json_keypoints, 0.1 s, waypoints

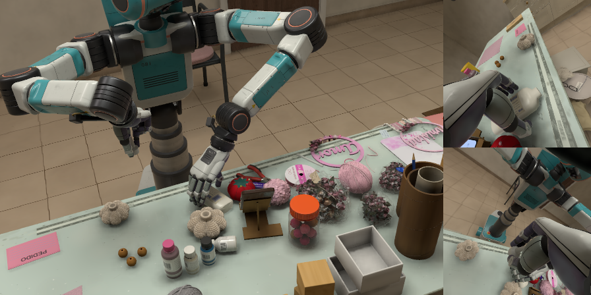R 510 -160 240, -1 0 -100, -94 35 0, 17, tips 15 29 122, 24 59 122, 7 62 123, -8 28 65, -17 31 57. L 495 8 28, 0 0 -100, -39 92 0, 73, tips 15 -4 122, 21 -92 122, 4 -92 123, -12 -93 119, -29 -97 101. Camera 1445 -210 876, -78 22 -59, 33 94 -8
{"right": {"points": [510.5, -160.3, 360.5, 527.2, -166.9, 240.4, 492.5, -154.0, 240.6], "thumb": [15.4, 28.9, 121.9], "index": [23.9, 59.4, 122.3], "middle": [6.8, 62.3, 123.0], "ring": [-8.2, 28.1, 65.3], "little": [-16.9, 31.0, 56.6]}, "left": {"points": [494.8, 7.4, 148.1, 476.8, 50.4, 28.1, 512.8, -35.3, 28.0], "thumb": [15.0, -4.3, 122.1], "index": [21.3, -91.9, 122.2], "middle": [4.1, -92.5, 122.8], "ring": [-12.4, -92.8, 119.3], "little": [-28.5, -97.1, 100.9]}}

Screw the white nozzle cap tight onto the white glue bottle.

{"right": {"points": [510.4, -161.2, 361.7, 521.2, -165.4, 241.8, 499.6, -157.2, 241.7], "thumb": [16.4, 46.8, 115.8], "index": [22.1, 52.5, 120.5], "middle": [6.0, 51.3, 118.1], "ring": [-8.3, 28.1, 64.0], "little": [-16.5, 31.2, 57.4]}, "left": {"points": [495.3, 6.0, 140.5, 477.4, 48.8, 20.5, 513.5, -36.6, 20.5], "thumb": [15.0, -3.6, 122.1], "index": [21.2, -91.3, 122.5], "middle": [4.1, -91.6, 122.8], "ring": [-12.5, -92.0, 119.8], "little": [-27.5, -91.6, 103.1]}}
